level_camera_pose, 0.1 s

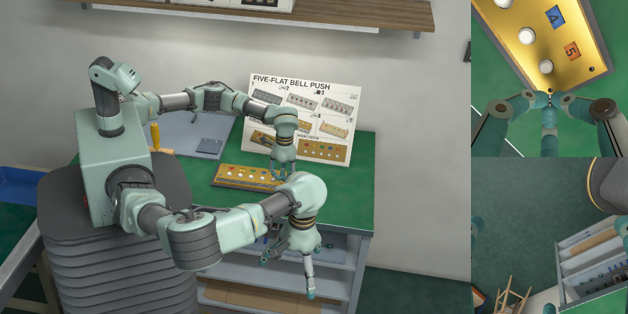R 147 978 871, 0 100 0, -30 0 96, 142, tips 0 -82 147, 71 41 147, -71 41 147. L 165 1189 1478, 0 100 0, 21 0 98, 4, tips 0 11 146, 8 -5 146, -8 -5 146. Base. Camera 1254, 0 60 80, 100 0 0
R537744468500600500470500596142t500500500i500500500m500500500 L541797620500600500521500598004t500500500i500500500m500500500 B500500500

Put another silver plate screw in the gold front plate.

L541797619500600500521500598000t500494497i493504496m507505496
